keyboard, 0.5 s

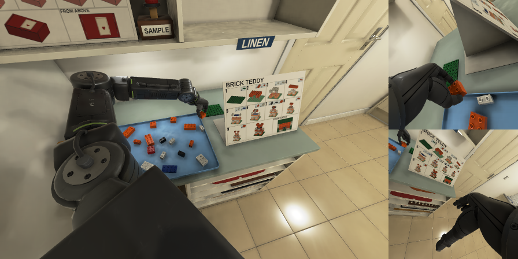R 380 245 -23, 0 100 0, 34 0 94, 81, tips 13 -10 103, 18 89 104, 3 90 105, -11 90 102, -24 88 86. L 40 462 515, 0 100 -1, -71 -1 -70, 14, tips 13 -21 104, 13 -59 105, 5 -37 55, -8 -33 49, -18 -33 45. Base. Head 43 49. Camera 541, 0 75 66, 100 0 0

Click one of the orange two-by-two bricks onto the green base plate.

L> d38 w74 e19 x14 middle 0 -1 -1 ring 0 -1 -2 little 0 -1 -1
